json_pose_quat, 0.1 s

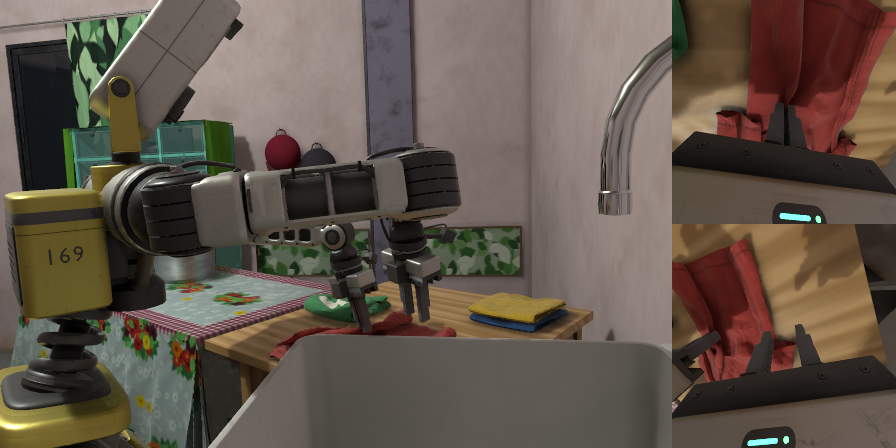R 515 -122 102, 20 9 -98, 0 -100 -10, 31. L 519 49 32, 15 -19 -97, 1 -98 20, 4. Base. Camera -169 -877 400, 56 82 -12, 82 -56 -5
{"right": {"position": [0.515, -0.122, 0.102], "rotation": [0.048, -0.994, 0.004, -0.099], "gripper": 0.031}, "left": {"position": [0.519, 0.049, 0.032], "rotation": [0.099, 0.992, 0.011, 0.075], "gripper": 0.004}, "base": [0.000, 0.000, 0.000]}

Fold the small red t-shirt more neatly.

{"left": {"position": [0.518, 0.048, 0.029], "rotation": [0.099, 0.992, 0.011, 0.076], "gripper": 0.009}}
